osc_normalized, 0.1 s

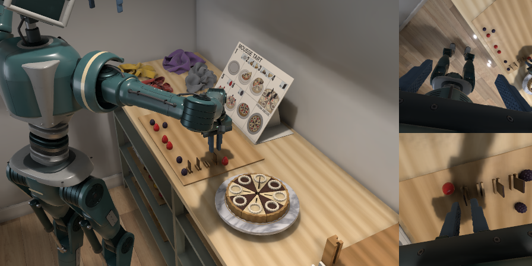R 296 -475 79, -1 -1 -100, -77 64 0, 19. L 352 -18 520, 0 0 -100, 0 -100 0, 110. Base. Camera -751 -914 928, 74 36 -57, 43 -90 0

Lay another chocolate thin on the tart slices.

[0.001, -0.003, -0.006, 0.000, 0.000, 0.000, 0.66, 0.000, 0.000, 0.000, 0.000, 0.000, 0.000, -1.00, 0.000, 0.000, 0.000]
